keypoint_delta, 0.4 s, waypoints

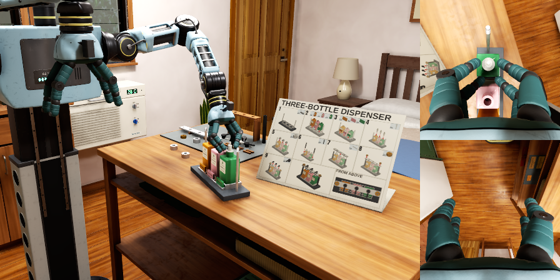R -249 165 748, 0 100 0, 74 0 67, 112, tips 19 -66 131, 19 66 131, -19 66 131, -19 -66 131. L 56 400 1172, 19 86 -47, -91 -2 -41, 26, tips 18 19 131, 19 -23 131, -19 -17 131, -19 17 131. Base. Camera 548, 0 31 95, 100 -1 0

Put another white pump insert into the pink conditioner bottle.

R500500500500500500500500500 L496466516509499502496503507t500500500i500504500m500499500r500501500 B500500500
